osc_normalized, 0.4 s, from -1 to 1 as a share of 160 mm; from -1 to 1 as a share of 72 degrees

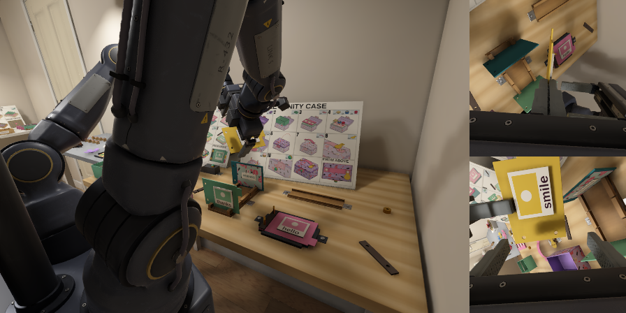R 454 -76 213, 39 62 -68, -38 -56 -74, 110. L 536 -39 226, -33 -56 -76, -39 -66 64, 1. Base. Camera -58 -430 369, 77 54 -33, 55 -83 -7

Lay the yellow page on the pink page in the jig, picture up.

[0.014, 0.032, 0.030, 0.013, -0.024, 0.026, -1.00, 0.000, 0.000, 0.000, 0.000, 0.000, 0.000, 1.00, 0.000, 0.000, 0.000]
